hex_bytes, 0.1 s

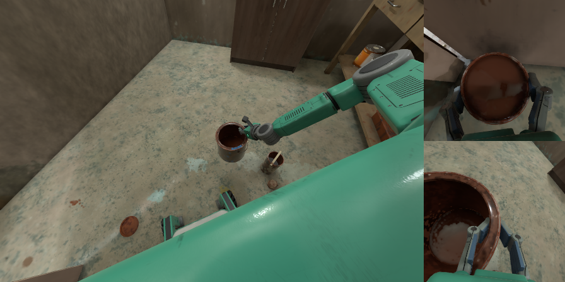R 169 632 490, -32 68 66, 82 -16 56, 8. L -617 908 -435, -55 82 -16, -28 -1 96, 105. Base. Head -22 57. Camera 1006, 0 84 54, 100 0 0

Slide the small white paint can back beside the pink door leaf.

800800800800800800FE181C7BD8138167F57EA2D3800800800800800
